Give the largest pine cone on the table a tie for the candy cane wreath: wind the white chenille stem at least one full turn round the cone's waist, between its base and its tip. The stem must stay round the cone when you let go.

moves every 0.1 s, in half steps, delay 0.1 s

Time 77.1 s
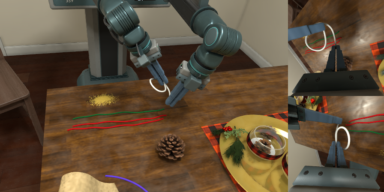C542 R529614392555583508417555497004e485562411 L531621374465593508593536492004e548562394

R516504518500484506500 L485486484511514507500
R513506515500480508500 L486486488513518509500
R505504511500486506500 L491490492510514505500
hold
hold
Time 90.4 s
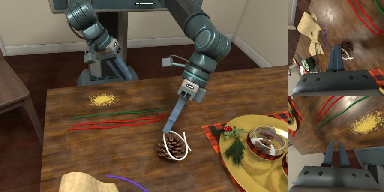C542 R499620400553585503420549534016e460567424 L526619346463583458528553580000e545567397

L491518505516504491500
L488516510516502491500
L485514511516502491500
L486512510517504493500
L490512509519504492500
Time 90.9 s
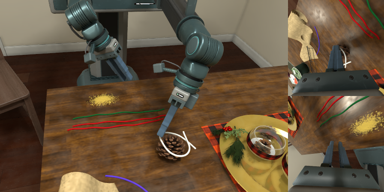C542 R499620400553585503420549534016e460567424 L523624347470591473534537586000e539567390

L494510506519504492500
L493508504518504490500
L495506504516504491500
L499502502511502495500
L501498502
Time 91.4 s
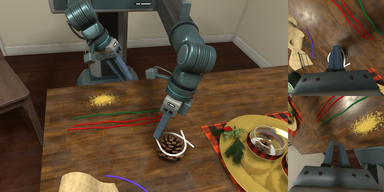C542 R499620400553585503420549534016e460567424 L521628348477597489540520590000e534567381

hold
hold
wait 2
R500492500 L501492502
R501480502e500484500 L501480502e502484499
R499462502e498468501 L501462502e502468501
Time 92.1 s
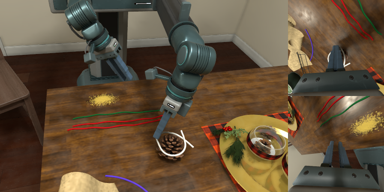C542 R499619400553585503420549534016e460566424 L521627348477597490540519590000e533566380

R499448502e496458501 L501446502e504458501
R499440502e494456500 L501438502e507456502
R501440502e494456500 L500438500e507456502
R501442502e496456499 L498440501e504456501
R500450500e502456499 L499446502e500456500
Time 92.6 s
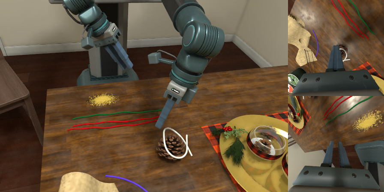C542 R499607400554584503421550534016e459555424 L521615348476596489539520590000e534555380

R500462500e506462500 L499458502e495462497
R501480502
hold
hold
hold
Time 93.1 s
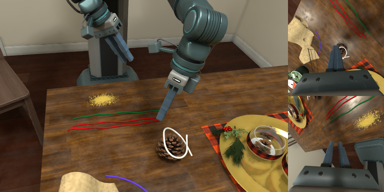C542 R499601400553585503420549534016e460548424 L521609348477597490540519590000e533548380

hold
L503496503501484502524
L506496505503468503500
L506494506506462505500
L506496506506460505500
L506496505506460505500
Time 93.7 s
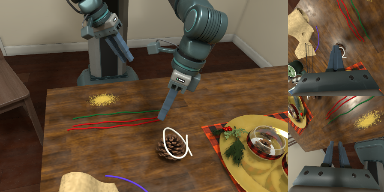C542 R499601400553585503420549534016e460548424 L522609349477597488521517596000e534548382

L506494505506462505500
L506494506506464505500
L506494506504462505500
L506494505504462505500
L504494505506462506500
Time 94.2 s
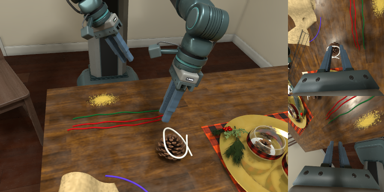C542 R499601400553585503420549534016e460548424 L524609350478596485484512598024e535548385

L504496505506462506500
L506496506504464507500
L506494506504464507500
L506496505504462507500
L504496505504462507500
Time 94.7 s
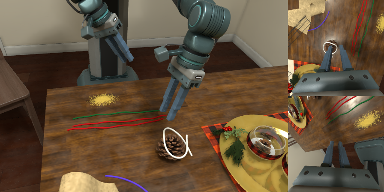C542 R499601400553585503420549534016e460548424 L525608351478596482450505587024e536548388

L504496505504466505500
L504496505503478503500
hold
hold
hold
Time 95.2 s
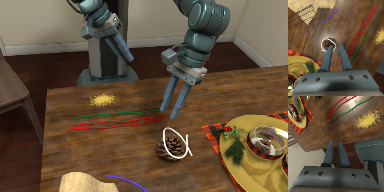C542 R499601400553585503420549534016e460548424 L526608352479596480431500572024e537548390

hold
hold
L499496502
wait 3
R499502502 L501500502
R499514502e500518500 L501514502e502518501
R501532502e500534500 L501530502e500534500
R501542502e502542499 L499542502e499542498
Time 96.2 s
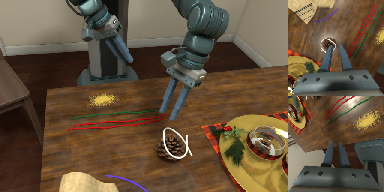C542 R499604400553585503420549534016e459550424 L526611352479596480431500572024e537550390

R501544502e502544499 L499542502e500544500
R501534502e500538500 L499534502e502538499
R500518500e499522498 L501518502e502522499
hold
hold
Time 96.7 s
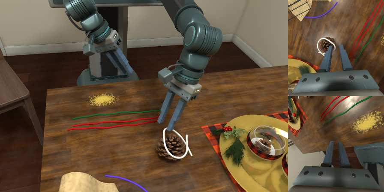C542 R499613400553585503420549534016e460560424 L526620352479596480431500572024e537560390

hold
R499496502
hold
L498492501495500504500
L496488501490500509500
R501496502 L497488503492502509500
L499492502
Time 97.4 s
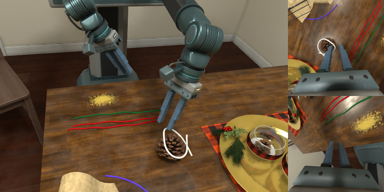C542 R499613400553585503420549534016e459560424 L526619352476594477431500572024e538560392

hold
hold
R501498502
R501508502e500512500 L499506502e501512502
R499522502e498526501 L499522502e501526502
R499532502e498536501 L501532502e500536500
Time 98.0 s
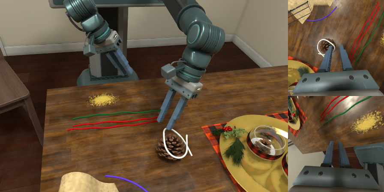C542 R499615400553585503420549534016e460560424 L526620352474593476432500573024e539560393

R501526502e500530500 L500526500e500530500
R501512502e500516500 L501510502e500516500
L499498502
hold
hold
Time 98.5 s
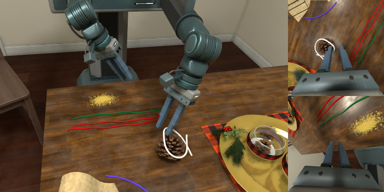C542 R499620400553585503420549534016e460566424 L525625352474593476432500573024e539566393

R500496500
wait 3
L495500506503498497500
L491506511508498491500
L489508512512500486500
L491510511514500483500
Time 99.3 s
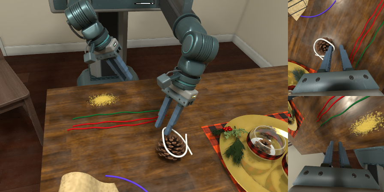C542 R499620400553585503420549534016e460566423 L525626353477595478431500572024e536566392

L492508509516500483500
L494506508518500482500
L494504506518500482500
L495502506516500483500
L497498505510500491500
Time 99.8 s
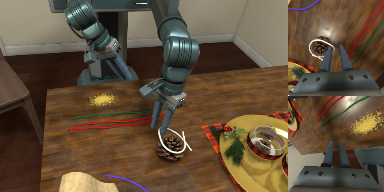C542 R499620400553585503420549534016e460566423 L523629355493600493431500572024e526566385

L499496502503500497500
L501496502
hold
L501496502
L502496499
L504496499
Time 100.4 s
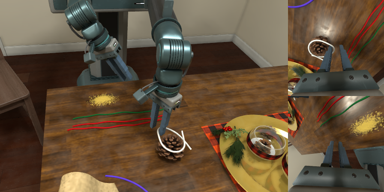C542 R499620400553585503420549534016e460566424 L522629356498600497431500572024e523566383

hold
hold
hold
R501492502 L500492500
R501480502e500484500 L500480500e501484496
R499462502e498468501 L501462502e501468498
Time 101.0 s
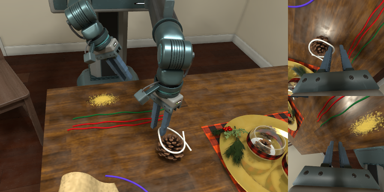C542 R499620400553585503420549534016e460566424 L523629355498600497431500572024e523566382

R499448502e496458501 L499448502e501458498
R501440502e494454500 L499438502e501454498
R501440502e494456500 L501438502e501456498
R501442502e496456499 L501438502e501456498
R501450502e500456500 L501444502e501456496
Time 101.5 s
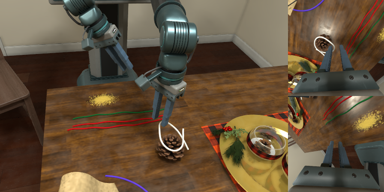C542 R499608400554584503421550534016e459555424 L523618355498600497431500572024e523555383

R501462502e506462500 L501458502e499462496
hold
hold
L498498501
hold
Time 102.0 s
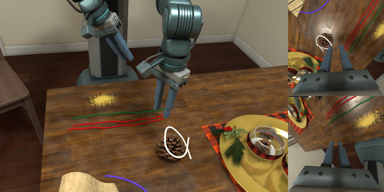C542 R499601400553585503420549534016e460548424 L523611355498600497431500572024e523548382

R499496502
L503496503501502502500
L509496503497514509500
L516494504494524514500
L518492505492528515500
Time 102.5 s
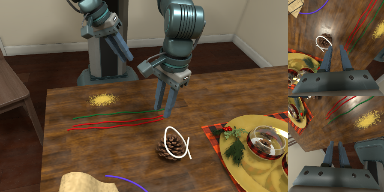C542 R499601400553585503420549534016e460548424 L523610355495600497434499575024e526548383

L518490503492530515500
L518490503490530516500
L518488503490528516500
L518486505488528516500
L516486504490524516500
